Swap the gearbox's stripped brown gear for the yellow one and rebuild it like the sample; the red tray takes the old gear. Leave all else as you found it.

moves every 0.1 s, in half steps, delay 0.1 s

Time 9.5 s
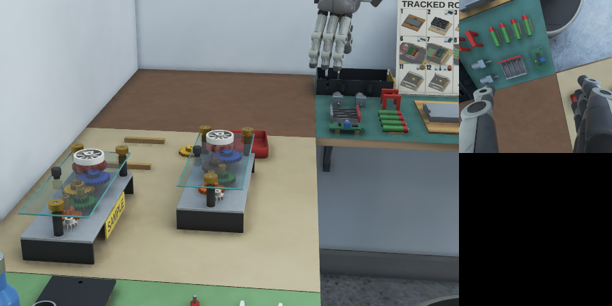C522 R568601672500600500458500409152t500408676i530590678m500590678r470590678e615448649

hold
B500500505
B500500519
B500500536
R497500497 B500500550
B500500560
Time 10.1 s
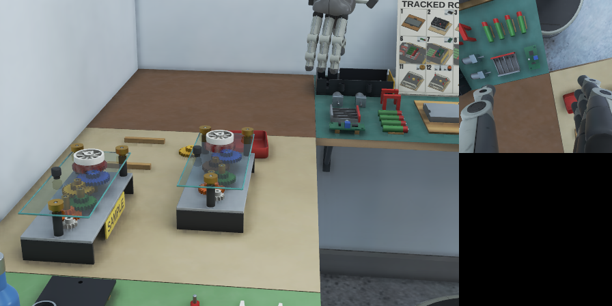C522 R560601661500600500467500406152t500408676i530590678m500590678r470590678e610449643

R501500498 B500500564
B500500561
B500500553
B500500540
B500500523
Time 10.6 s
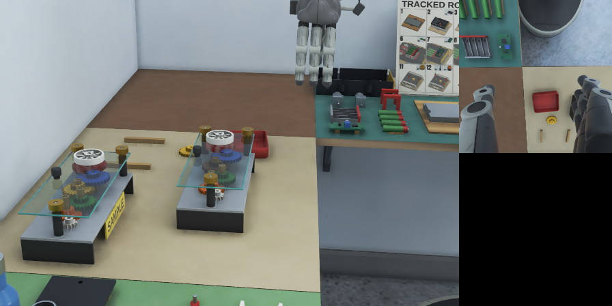C522 R550601637500600500486500401152t500408676i530590678m500590678r470590678e602449630

B503500507
R500500504 B514500500
R499500504 B530500499
B543500499
B550500499
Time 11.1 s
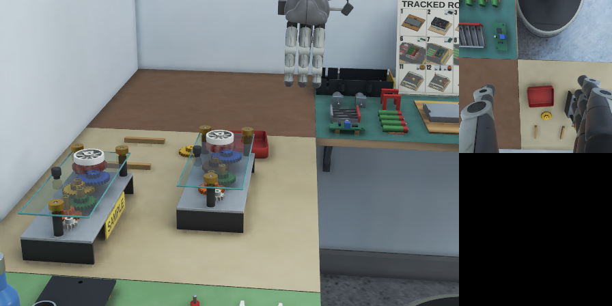C522 R537601635500600500488500401152t500408676i530590678m500590678r470590678e590448628

B550500500
B544500500
B533500500
B517500500
hold
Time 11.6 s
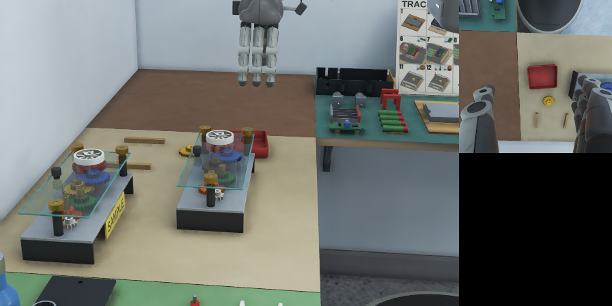C522 R517602638501600500488500401152t500408676i530590678m500590678r470590678e571449630

hold
hold
hold
hold
hold
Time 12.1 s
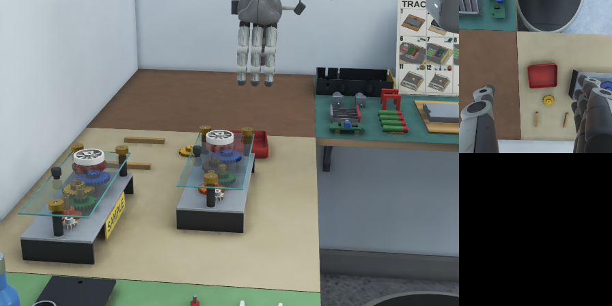C522 R517601638500600500488500401152t500408676i530590678m500590678r470590678e570448631

Ri500501500r500501500
Ri500508497r500508497
Ri500517491r500517491
Ri500528483r500528483
Ri500524485r500524485
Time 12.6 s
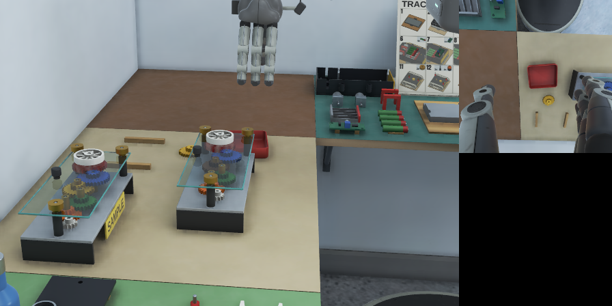C522 R518601638500600500488500401152t500408676i530606671m500590678r470606671e570448631

Ri500518487r500518487
Ri500509492r500509492
hold
hold
R493500485500518500500t500506500m500494500
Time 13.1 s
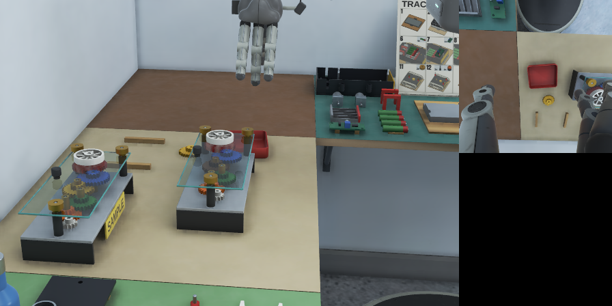C522 R518601638500600500488500401152t500407676i530624657m500590678r470624657e570448631

R487500467500536500500t500512500m500488500
R483504455500540500500m500489500
R480508450500540500500t500510499m500490499
R479510447500542500500t500508499m500490499
R476512444500542500500t500507500m500489500
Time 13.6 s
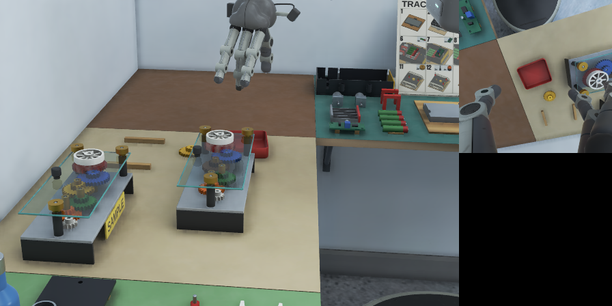C522 R513602628500600500456500410132t500421676i530624657m500576678r470625657e566449623

R478512445500540500500t500507500m500488500
R480512444500540500500t500507500m500487500
R478510445500540500500t500507500m500488500
R478512445500540500500t500508500m500488500
R478512445500540500500t500508500m500488500
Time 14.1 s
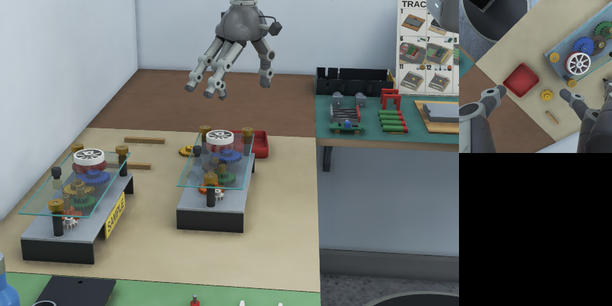C522 R507606612500600500424500434104t500430676i530625656m500558678r470625656e560452610

R478512445500540500500t500509500m500489500
R478510445499540502500t500509500m500495500
R478512445501540503500t500510500m500497500
R479512447502540501500t500510500
R480512446500540500500t500510500
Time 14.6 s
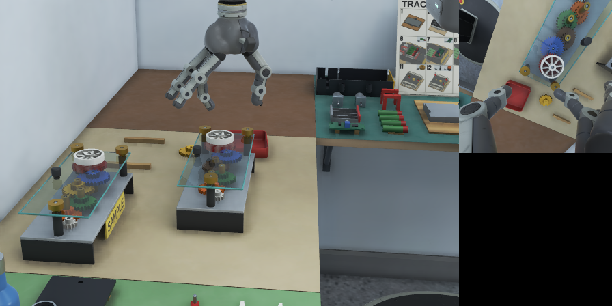C522 R501609597500600500405500469082t500442676i530625656m500547678r470625656e555457596

R480514450500540500500t500498500m500499500
R482518457499540502500t500508499i500498502m500482497r500498502
R488526470499536502500t500503499i500500501m500499500r500500501
R493530485500530500500
R498520495500516500500t500503500
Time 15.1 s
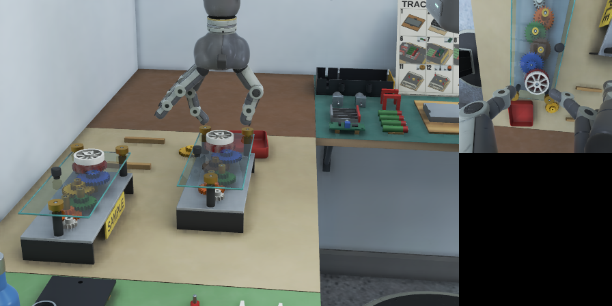C522 R497615586500600500400500506065t500450676i530624657m500539677r470624657e552463584

hold
R500498500499500502500
R500498500
hold
R498502499
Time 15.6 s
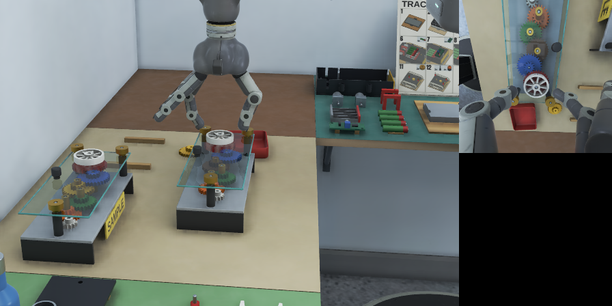C522 R496616585500600500401500511069t500452676i530624657m500545678r470624657e551465582

R496506500500498500500
R496514500
R498520499
R500522500
R500520500
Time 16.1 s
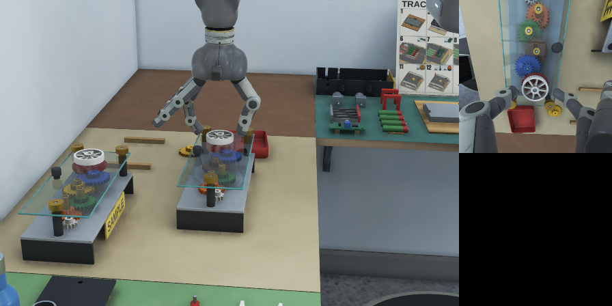C522 R496620585500600500400500510069t500452676i530624657m500545678r470624657e550467582

R500512500
hold
hold
Rt500504500m500496500
R500502500t500505500m500495500
Rt500505500
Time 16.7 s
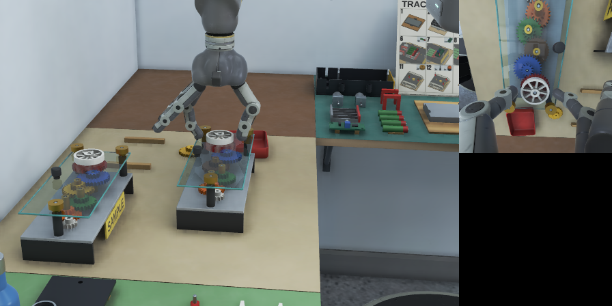C522 R496622585500600500400500510067t500454676i530624657m500544678r470624657e548469582

Rt500505500m500495500
Rt500505500m500495500
Rt500505500m500495500
Rt500505500m500495500
Rt500502499m500496499
Rt500508498i500497502m500487497r500497502
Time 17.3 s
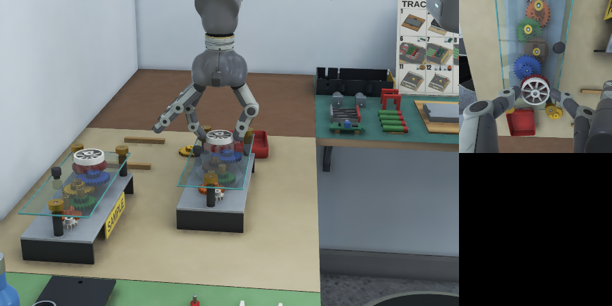C522 R496622585500600500400500510054t500460676i530624657m500537678r470624657e548469582

Rt500513497i500493506m500478494r500493506
R500494500t500516496i500493506m500476493r500493506
R502488501t500517496i500492506m500476493r500492506
R502484501i500492506r500492506
R500480500i500492506r500492506
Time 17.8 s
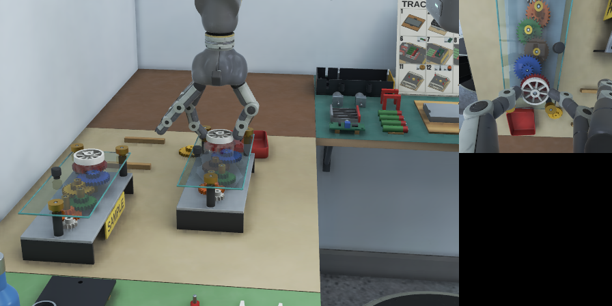C522 R496622585500600500400500510051t500461676i530617663m500535678r470617663e549469582

R500482500i500492505r500492505
R500488500i500492505r500492505
R500492500i500493504r500493504
Ri500492504r500492504
hold
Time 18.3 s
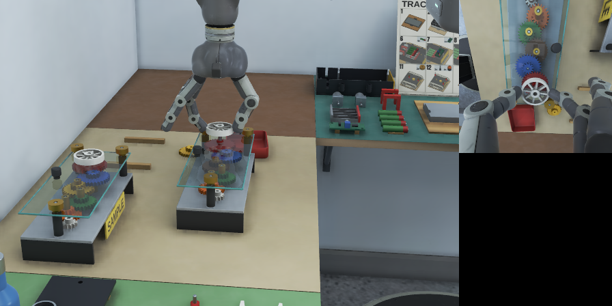C522 R496617585500600500400500510051t500461675i530605672m500535678r470605672e550466582

Ri500494503r500494503
R496498500500506500500i500494503r500494503
R475484504500536500500
R448470508500570500500
R419482511500584500500
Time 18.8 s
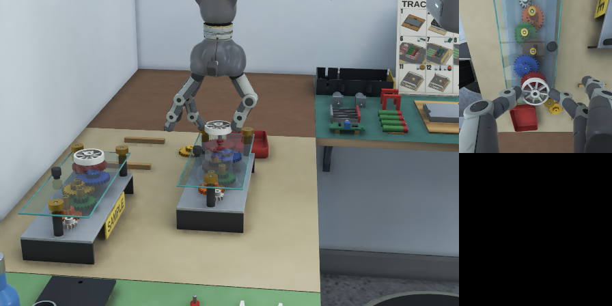C522 R493616585500600500402500521051t500461675i530596676m500535678r470596676e551466581

R401508512500584500500
R408544513500584500500
R426574511499582502500
R457596507499570502500
R482604504499552504500
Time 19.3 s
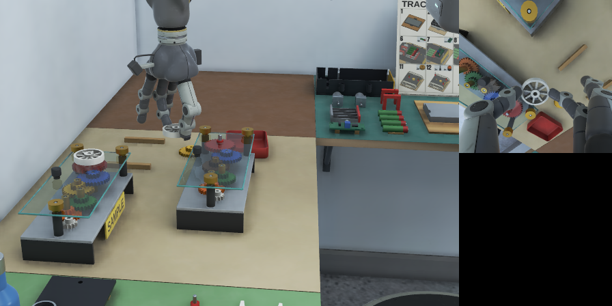C522 R471622588501600500448500586051t500461675i530595676m500535678r470595676e542487574

R497592503500528504500e484574492
R501568503
R502542501
R502526501
R500512500
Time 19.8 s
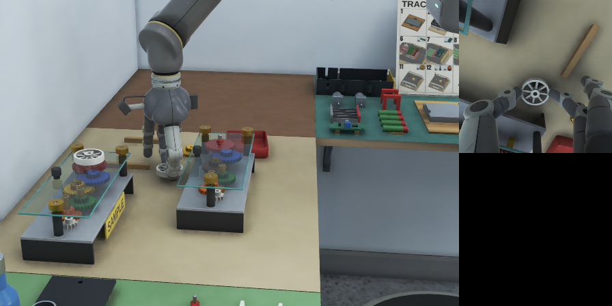C522 R468643589500600500471500596051t500461675i530595676m500535678r470595676e537506573

hold
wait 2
Rt500512498m500482496
R500498500t500504499m500494499
Rt500499500m500501500
R500496500t500498500m500502500
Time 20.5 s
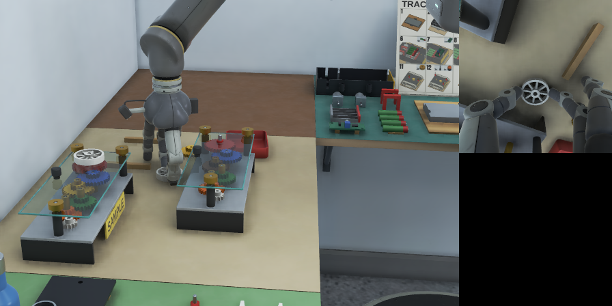C522 R468645589500600500471500596052t500461676i530595676m500536678r470595676e537507573

Rt500497500m500503500
R501494503t500496500m500503500
R501484503
R500476500t500498500i500511494m500502500r500511494
R501482498i500517491r500517491
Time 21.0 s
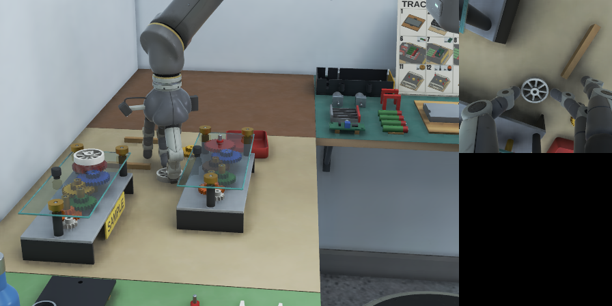C522 R468642589500600500471500596060t500457676i530595676m500540678r470595676e538504573

R500494500i500523485m500501500r500523485
Ri500516489r500516489
Ri500513490r500513490
R500496500t500504500i500509493m500496500r500509493
R500482500t500512500m500488500
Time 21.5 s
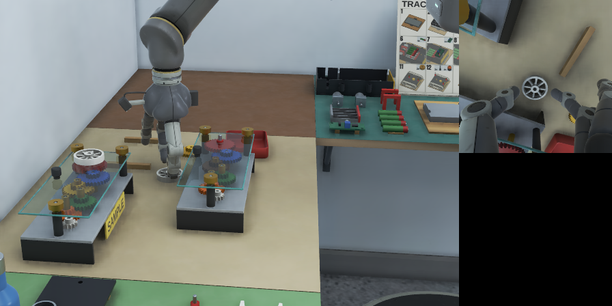C522 R468641589500600500471500596061t500457676i530621660m500541678r470621660e538503573

R500468500500506500500
R504456501500534500500t500511500m500489500
R509446503500562500500t500504500i500499501m500494499r500499501
R522434508498580499500t500502500i500500499m500498500r500500499
R536424513498590499500t500503500i500499500m500494499r500499500
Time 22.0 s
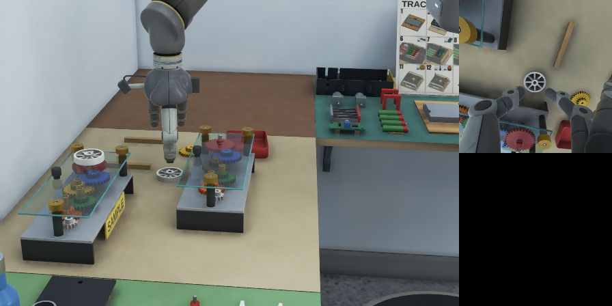C522 R469631589499600500496500600036t500469676i530625657m500528678r470625657e541496570

R549424518501592498500t500509498i500496503m500486496r500496503
R558432522501592498500t500502500i500503498m500498500r500501499
R562454523501592498500i500503497m500504501e538464456
R559480524501590498500i500503497e529488457
R539512515501580498500i500505496
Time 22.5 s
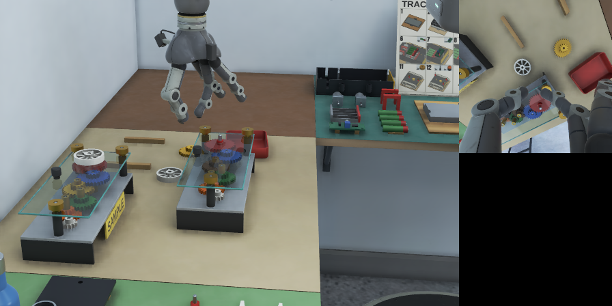C522 R483613594499600500574501567026t500473675i530620661m500522677r470623658e551481559

R515532506501566498500i500503497
R503526503501538498500i500503497
Ri500505496
Ri500509492
R500500500
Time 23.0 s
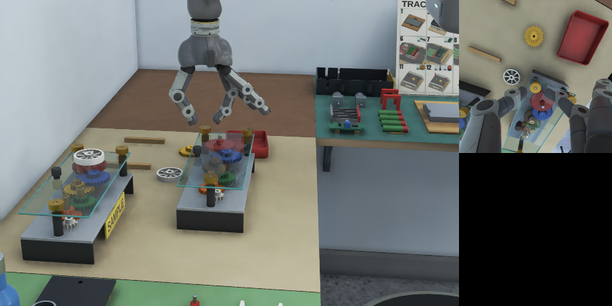C522 R488617597500600500597500524031t500472675i530617664m500526678r470624657e552486554

Ri500505496
Ri500502498
R500506500t500501500i500499500m500498500
R500516500t500506499i500498502m500491498r500497503
R500522500t500502500i500499500m500497500r500500501
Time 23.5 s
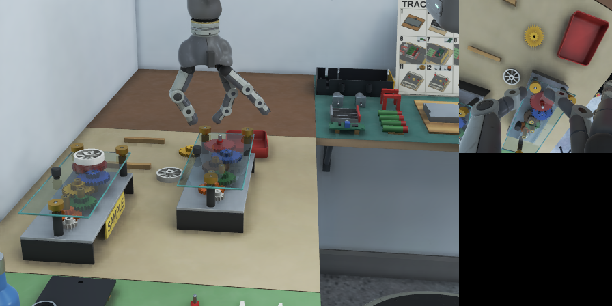C522 R488618597500600500597500524031t500472675i530624657m500526678r470624657e552486554

R500522500t500508498i500496504m500489497r500496503
R500514500t500498501i500500499m500504502r500502499
Ri500504496m500504501
R500502500i500505496m500506501
Rm500503501
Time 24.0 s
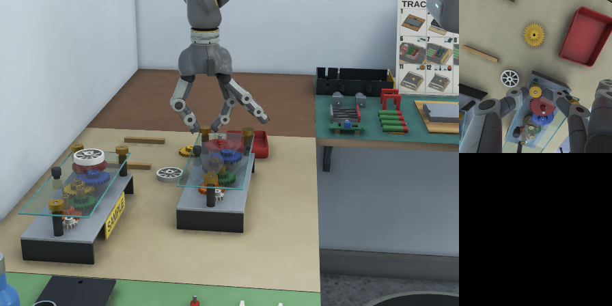C522 R488622596500600500597500525026t500474676i530620661m500524678r470624657e550489554

Ri500504496m500501500
Rt500505500m500495500
R500500500500498500500i500501499
R500500500500488500500t500505500m500495500
R499500502500472500500t500501500m500495500
